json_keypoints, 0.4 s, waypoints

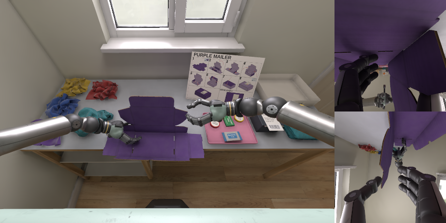R 510 -105 982, 13 94 -31, -98 8 -18, 35, tips 0 -27 145, 23 25 147, 0 25 146, -23 26 146. L 511 163 800, 14 -82 -56, 99 7 14, 54, tips 0 37 145, 23 -35 146, 0 -35 147, -23 -35 147. Base. Head 0 52. Camera 125 -2 1480, 62 0 -79, 0 -100 0
{"right": {"points": [494.1, -217.6, 1019.2, 537.2, -107.0, 986.4, 483.0, -102.5, 976.7], "thumb": [0.0, -27.5, 144.7], "index": [23.0, 25.4, 146.6], "middle": [0.0, 25.5, 146.2], "ring": [-23.0, 26.2, 146.4]}, "left": {"points": [494.2, 260.9, 867.1, 547.6, 165.6, 805.1, 474.0, 160.0, 794.9], "thumb": [0.0, 37.1, 144.9], "index": [23.0, -35.2, 146.4], "middle": [0.0, -35.0, 146.7], "ring": [-23.0, -35.0, 146.7]}, "base": [0.0, 0.0, 0.000], "head": [-0.001, 0.908]}

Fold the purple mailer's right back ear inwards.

{"right": {"points": [513.3, -222.4, 1013.2, 558.3, -109.5, 993.5, 504.5, -103.5, 982.5], "thumb": [0.0, -28.3, 144.7], "index": [23.0, 25.4, 146.4], "middle": [0.0, 25.7, 146.2], "ring": [-23.0, 25.7, 146.5]}, "left": {"points": [489.8, 262.8, 850.6, 544.1, 167.9, 789.3, 472.9, 162.2, 777.8], "thumb": [0.0, 34.3, 144.8], "index": [23.0, -42.7, 149.7], "middle": [0.0, -35.4, 146.8], "ring": [-23.0, -35.4, 146.8]}, "base": [-0.1, 0.1, 0.000], "head": [-0.003, 0.906]}
